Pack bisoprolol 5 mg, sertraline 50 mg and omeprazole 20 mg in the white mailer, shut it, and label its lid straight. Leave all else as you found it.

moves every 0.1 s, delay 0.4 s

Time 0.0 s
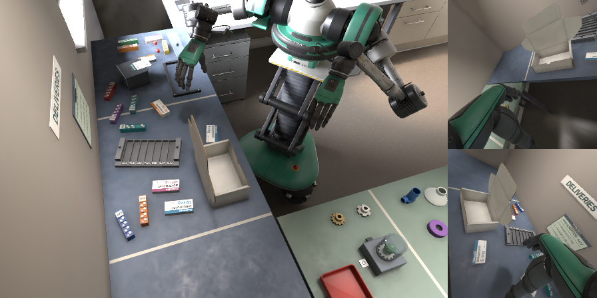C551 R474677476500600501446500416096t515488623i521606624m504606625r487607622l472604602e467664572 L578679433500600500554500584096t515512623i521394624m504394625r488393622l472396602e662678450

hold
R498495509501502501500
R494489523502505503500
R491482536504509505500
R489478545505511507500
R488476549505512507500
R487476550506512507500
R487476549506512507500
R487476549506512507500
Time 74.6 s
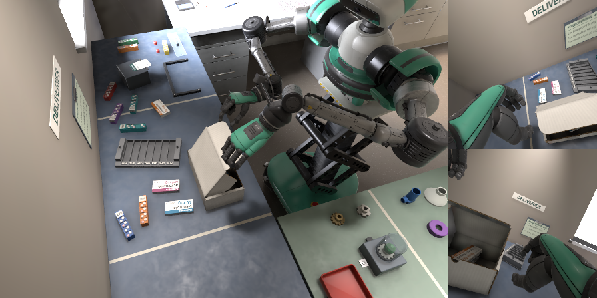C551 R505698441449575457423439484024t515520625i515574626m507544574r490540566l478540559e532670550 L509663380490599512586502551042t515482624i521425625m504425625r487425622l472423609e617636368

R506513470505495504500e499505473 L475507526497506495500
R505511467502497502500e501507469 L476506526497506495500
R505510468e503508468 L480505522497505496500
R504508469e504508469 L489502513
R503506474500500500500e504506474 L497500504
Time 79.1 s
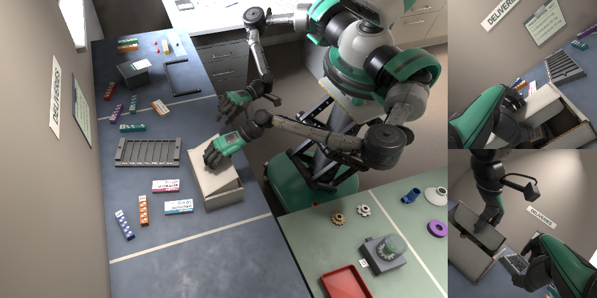C551 R501700447444572459442430458025t515520625i515574625m507544574r490540566l478540559e533664561 L495705403473596490590529533046t515485624i521425625m504423625r487427622l472427609e604651374

Lt500496500m500502500r500502500
Lt500497500i500501500r500501500
hold
Lt500498500
hold
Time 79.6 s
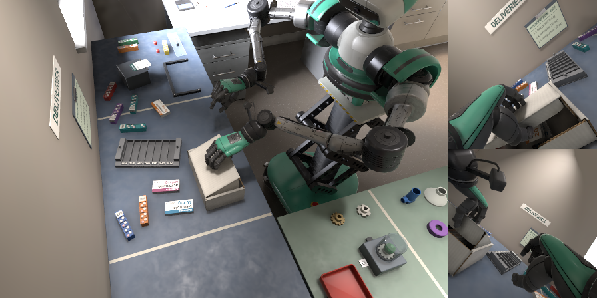C551 R496697457444572459442431458025t515520625i515574625m507544574r490540566l478540559e537660571 L496705403471595489589531533045t515484624i521425625m504423625r487427622l472427609e605651373

hold
Lt500495500i500502500r501502499
L500501500501500499500t500496500r500502500
L500500500503500494500t500499500i500501500m500501500r500501500
L500499501504500490500t500501500i500499500m500499500r500499500l500499500
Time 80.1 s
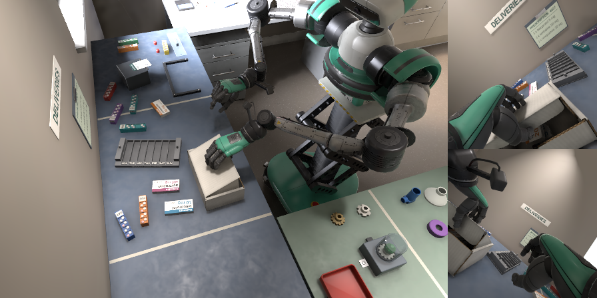C551 R496697457444572459442431458025t515520625i515574625m507544574r490540566l478540559e537660571 L496705403471595489589531533047t515486625i521424625m504423625r487427622l472427609e605651373

L501500502504501491500t500501500i500498500m500499500r500498500l500498500
L503501502503501494500t500500499i500498500m500498500r500498500l500497500
L504503502t500499500i500498500m500498500r500498500l500497500
L504504502t500502500i500494500m500496500r500494500l500493500
L505506502t500507500i500489500m501491500r500489500l501486500
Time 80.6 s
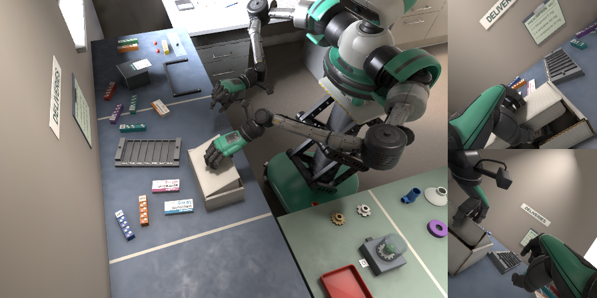C551 R496697457444572459442431458025t515520625i515574625m507544574r490540566l478540559e537660571 L496705404479597492591523534053t515489625i521423625m504421625r487426622l472426609e604650374

L506507503t500509499i500486499m501488500r501487500l501486499
L506508502i500488499m501489500r500488499
L506509502t500502500i500492499m501493500r500494500l500496498
L506509502t500499500m500498500r500497500
L506511502t500498500i500501500m500501500
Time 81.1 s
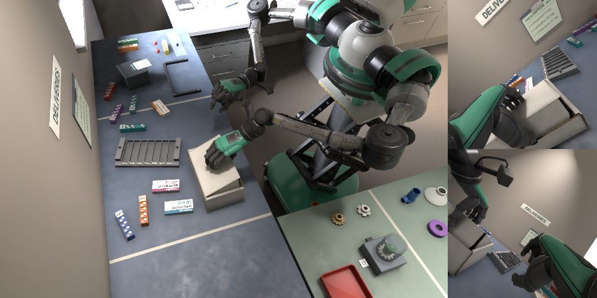C551 R496697457444572459442431458025t515520625i515574625m507544574r490540566l478540559e537660571 L498706405482598494592519533071t515497625i521412626m504411625r487415622l472413610e604650374

L505511502m500504500r500501500
L505511501i500504501m500506501
L504510501i500505501m500508501r500502500
L503509501i500506501m500509501
L502508501i500505500m500510501e497499502
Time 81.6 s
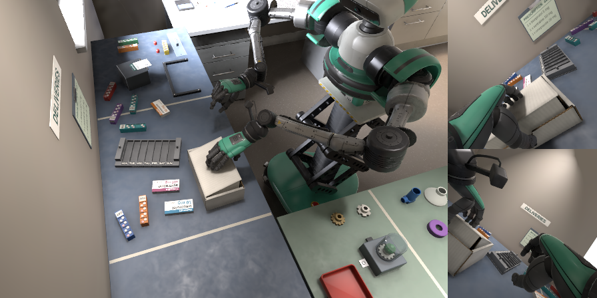C551 R496697457444572459442431458025t515520625i515574625m507544574r490540566l478540559e537660571 L501709406481598494592520533085t515499624i521401624m504399624r488405622l473410609e605651373

L502507501i500504500m500511501
L501505501m499510501
L502506501i500500501m499510501
hold
L502506500i500499500m500511501
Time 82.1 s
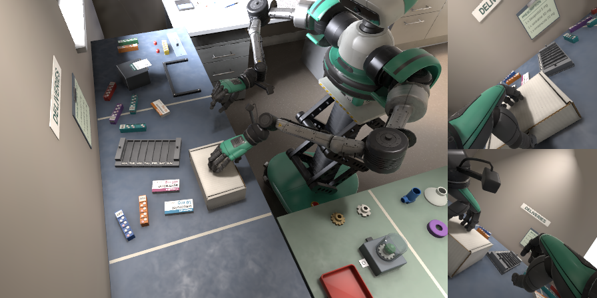C551 R496697457444572459442431458025t515520625i515574625m507544574r490540566l478540559e537660571 L502712406481598494592520533079t515499624i521408625m504403625r488407622l473410609e606652373

hold
Lm500512500
Lm500513500
Rt500496500i500505501m499499504r500500501
Rt500487501i501515502m498504522r500498511l501498506 Lm500513500
Rt500476500i504521501m498528543r498512540l501500526
Rt500476498i505523498m499552543r497542553l497523546 Lm500513500
Rt500481497i502513498m501551526r497567539l492558538
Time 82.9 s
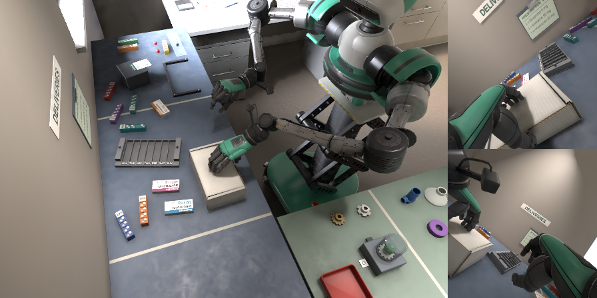C551 R496697457444572459442431458025t515520625i515574625m507544574r490540566l478540559e537660571 L502712406480598493592521533078t515499624i521408625m504405625r488407622l473410609e606652373

Ri502509498m499535508r499554514l492562515
Rm499517500r501523500l497537497 Lm501512500
Rr500508498l500515494
Rr500504499l500506497
Rm500501500l500504498 Lm500512501
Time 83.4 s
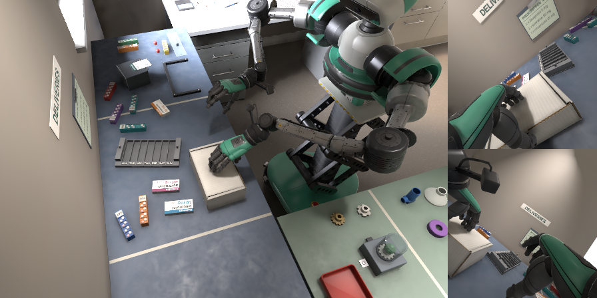C551 R496697457444572459442431458088t515493624i520602625m505589625r487578623l475563608e537660571 L502712406480598493592521533077t515499624i521408625m504407625r488407622l473410609e606652373

R495500502499500501500t500510501i500492501m500495500r500496500l500497502 L502502501
R483500508497497503500t500515501i500487501m500489500r500490500l501492504 L502489501
R469501515495494505500t500516501i500486500m500487500r500488500l500491504 L503476497
R458500521493491508500t500514500i500488500m500487500r500489500l500492504 L504465487m500499500
R455500524493490509500t500514500i500487500m500488500r500488500l500494503 L509464476m500491499
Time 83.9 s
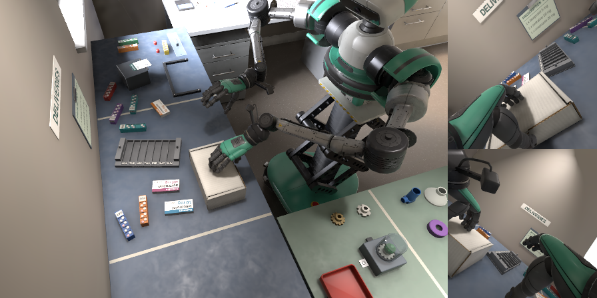C551 R496697457444572459442431458096t515488623i521605624m504606625r487606622l472604602e537660571 L502712406480598493592521533077t515499624i521408625m504407625r488407622l473409609e606652373

R459501522494491508500t500513500i500487500m500488500r500488500l500490502 L515471463m500490499e529486486
R468502516495493506500t500505500i500489500m500488500r500488500l501486501 L518476454e532490486
R483501509t500503500i500495500m500490500r500489500l500488500 L519480450e534492487
Rt500502500i500498500m500495500r500495500l500496500 L518482452
R500498500m500497500r500497500l500498500 L516483458499500500500
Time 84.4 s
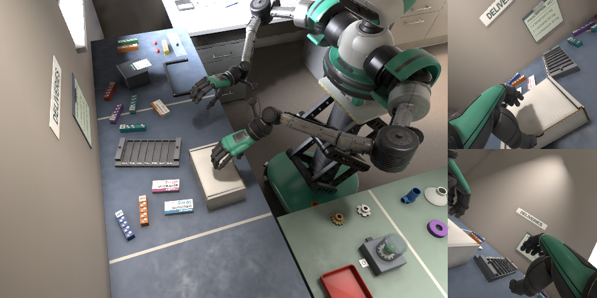C551 R480697464442562447454422458061t515510624i521585625m504588625r487590622l472593608e542662578 L504701401482598494592519533073t515499624i521408625m504414626r488407622l473409609e610648370

R500499500500500500500t500499500i500499500m500500501 L513486467
R500500500t500505500i500496500m500498500 L507493482
Rt500502500i500499500m500499500l500499500 L502498494
Rt500501500i500501500m500500499
Rt500499500m500501500
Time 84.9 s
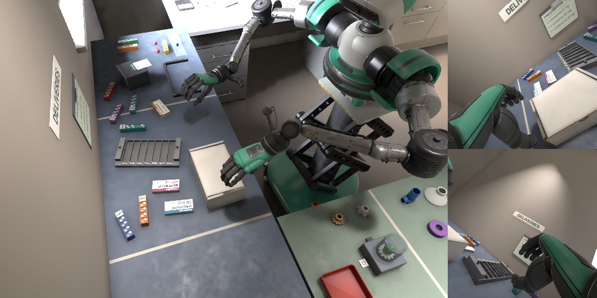C551 R471698468443557441460418459042t515518624i521575625m504575625r487576622l472579609e543664579 L513690378482598494592519534077t515499624i521408625m504408625r488407622l473409609e627644364

hold
hold
hold
hold
B502497499
